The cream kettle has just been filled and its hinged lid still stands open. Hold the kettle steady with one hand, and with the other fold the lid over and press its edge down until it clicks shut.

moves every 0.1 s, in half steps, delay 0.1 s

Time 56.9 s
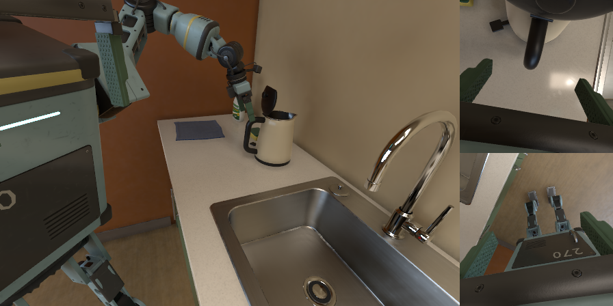C529 R462521298500600500458500409110e423480233 L520567442533594507522500402110e431488451

R512512504503494493500 L508516504500500500460
R524524510507486488500 L516532509500500500460
R535536515509482484500 L520544511500500500460
R541542518508480480500 L522546511502500499471
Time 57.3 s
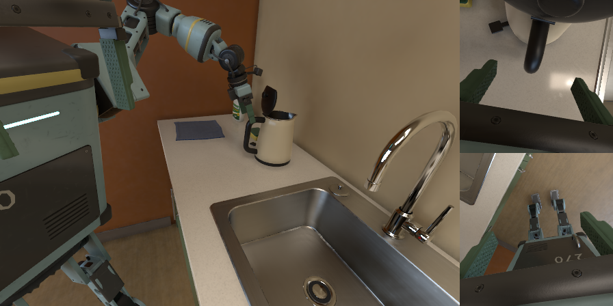C529 R464523299504600501461503408110e424481232 L521570443533594507521500402098e433490452

R538542520508478480500 L522546511
R532540519508478480500 L520542508500498500479
R527534518508482483500 L516536506
R520526515507486488500e507514493 L512526504
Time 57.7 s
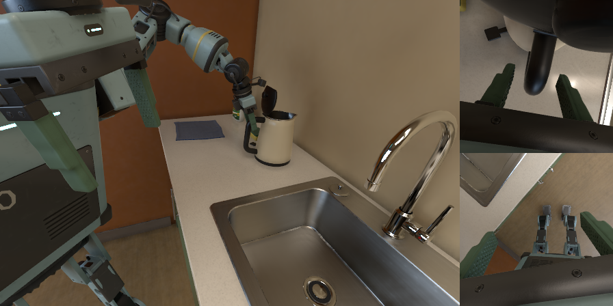C529 R473533303518598510479514403110e428487230 L526581446533594508522500402048e440494454

R510514508503492493500 L506514501
hold
R500498500 L500498500
L500500500500500500460
